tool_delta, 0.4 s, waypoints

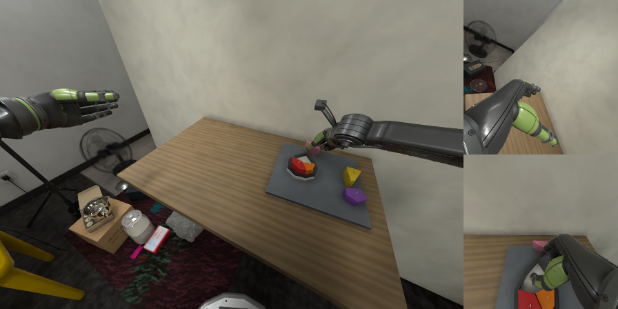R 301 356 484, -33 86 39, 76 0 65, 25, tips 15 19 124, 15 75 125, 6 44 74, -10 40 66, -22 39 60. L -300 128 390, 78 9 62, 62 -23 -75, 96, tips 15 12 123, 21 -106 124, 4 -106 125, -13 -107 122, -28 -104 102. Base. Camera 456, -1 63 77, 100 1 0

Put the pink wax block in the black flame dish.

R496592517506509489501t500500500i500500500m500500500r500500500l500500500 L500500500500500500500 B500500500
